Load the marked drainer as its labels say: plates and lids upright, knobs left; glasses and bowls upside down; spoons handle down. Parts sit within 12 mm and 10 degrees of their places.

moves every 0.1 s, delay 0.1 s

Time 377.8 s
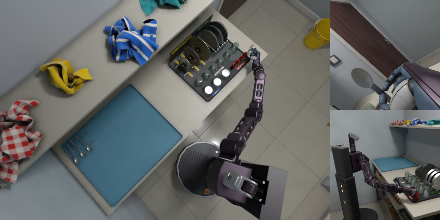C578 R644800416427503568568504573001t514528590i516547591m505537556r492533550l483532546e641800304

R499503498
hold
hold
R498501499
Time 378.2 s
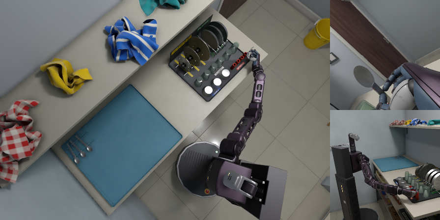C578 R644803415427505568568503573001t514528590i516547591m505537556r492533550l483532546e640801304

R498503500
hold
R498500499
hold
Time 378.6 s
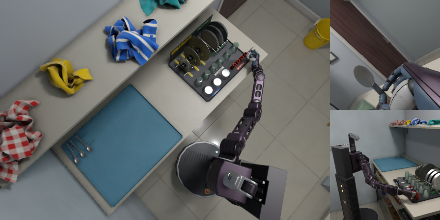C578 R644804416427505568568503573001t514528590i516547591m505537556r492533550l483532546e640801305

hold
hold
Rt500502499i500498499
Rt500501500i500499500
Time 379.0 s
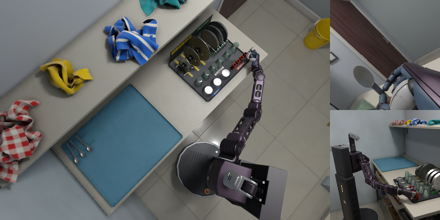C578 R644804415427505568568503573001t514528590i516547591m505537556r492533550l483532546e640801304

Rt500498500i500502500
Rt500495500i500505500
Rt500494500i499508500m500500502r500500501l500500501
Rt500497500m500500504r500500503l500500502
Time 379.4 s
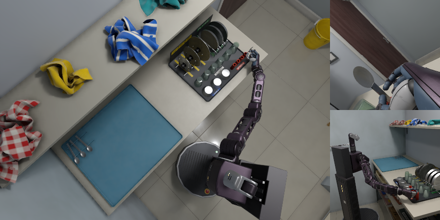C578 R644804415427505568568503573006t514525590i516550591m505537556r492533550l483532546e640801304

Rm500500505l500500503
Rm500500504r500501503
Rr500501502l500501502
hold
R503498495m500500501r500500501
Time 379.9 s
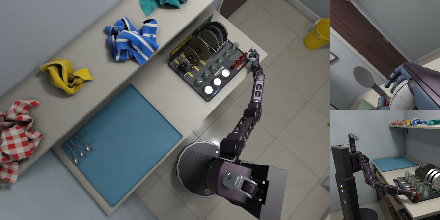C578 R644804415427505568568503573010t514523590i515555591m505536561r492534554l482532549e640801304

R511497487r500500501
R518489480
R520475476500500499500
R512466477502497496500
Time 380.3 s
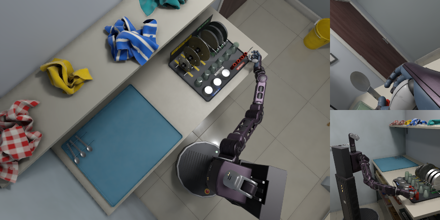C578 R648803412427505568568504573010t514523590i515555591m505536562r492534555l482533550e643802301

R496467479505493491500
R482474482507489488500
R474480484508488486500
R472483485509487485500e501503496
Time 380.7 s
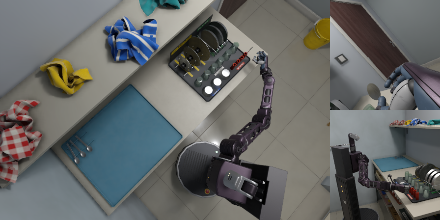C578 R649791403423509563562493578010t514523590i515555591m505536562r492534555l482533550e651798293

R471485485509487485500e501502497
R471486485509487486500
R470487485508487486500
R470487485508488486500
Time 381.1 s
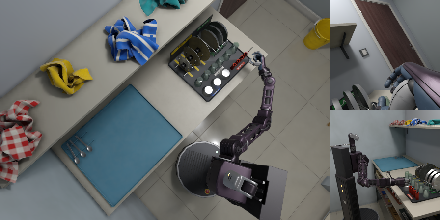C578 R638785397416519550544472585010t514523590i515555591m505536562r492534555l482533550e652799291

R469487486509488485500
R468489486509487485500
R467490486508487486500
R466490486508487486500
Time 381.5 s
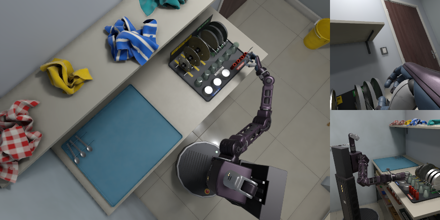C578 R626781391413532538522455587010t514523590i515555591m505536562r492534555l482533550e652799291

R465490486508487486500
R464492486509487486500
R464494487509487486500
R463494488509487486500
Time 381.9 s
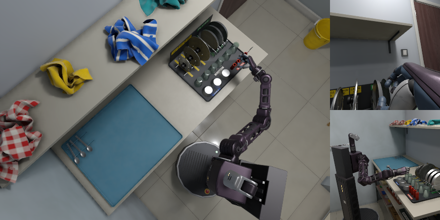C578 R614778386414543529500445583010t514523590i515555591m505536562r492534555l482533550e651798293

R462495488508487486500
R461496488508487486500
R459497488508487486500
R458499489508487486500
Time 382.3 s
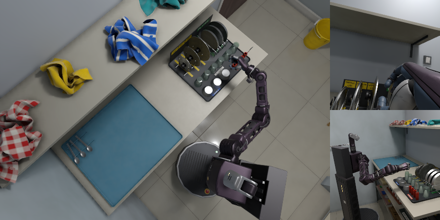C578 R600777381420556520475438574010t514523590i515555591m505536562r492534555l482533550e650795297

R457500489508487487500
R456501489509487487500
R455502490509487486500
R454503490508487486500
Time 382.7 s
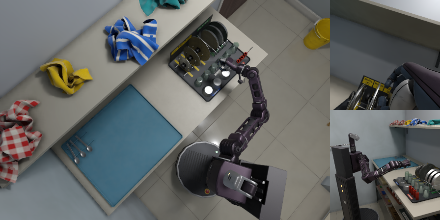C578 R582777376430570513448437557010t514523590i515555591m505536562r492534555l482533550e647791303

R453504491508486487500
R452505491508486487500
R451506491508486487500
R450507491508487487500
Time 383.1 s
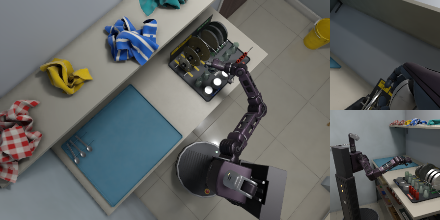C578 R564779372442581510427443538010t514523590i515555591m505536562r492534555l482533550e640785311

R449508492508487487500
R449509493508486487500
R448510493508486487500
R447511493509486488500
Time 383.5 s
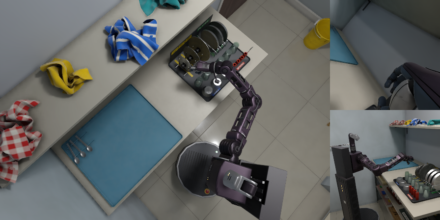C578 R544783369456589509412455517010t514523590i515555591m505536562r492534555l482533550e629777320

R446512492509486488500
R447512493508486488500
R447513493508486487500
R445514493508486487500
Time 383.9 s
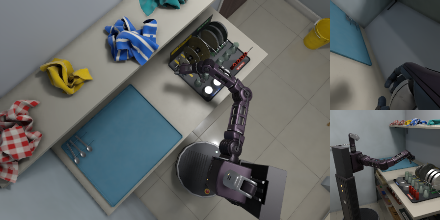C578 R524788367470594512405470495010t514523590i515555591m505536562r492534555l482533550e611769328

R445515493508486488500
R447515493507486488500e433485499
R451514494507487489500e433488494
R459510494506489491500e440492490
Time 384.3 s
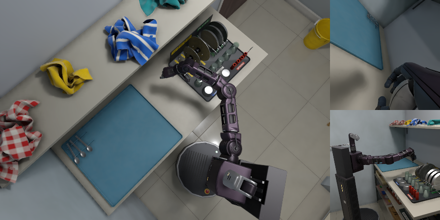C578 R502794365484597517404489473010t514523590i515555591m505536562r492534555l482533550e586763330

R470508495504492494500
R482505496503495496500
R493501498
hold
